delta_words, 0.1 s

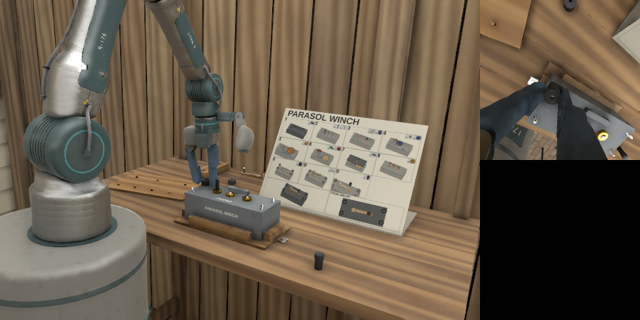R -65 368 1100, 9 100 -2, 96 -9 -27, 26. Base. Camera 465, 1 27 96, 100 -4 0

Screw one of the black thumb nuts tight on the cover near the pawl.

R right 0 tipaway 0 open 15 B500500500
